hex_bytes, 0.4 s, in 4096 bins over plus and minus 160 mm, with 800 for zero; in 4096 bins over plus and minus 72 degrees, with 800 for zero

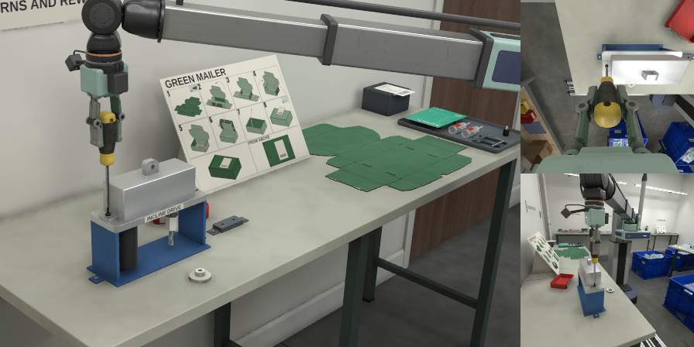R -260 509 1409, 0 100 0, 65 0 76, 31. Camera 1581, 2 38 93, 100 -5 0

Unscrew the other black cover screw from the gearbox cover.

7F08047E8800804C9EB70
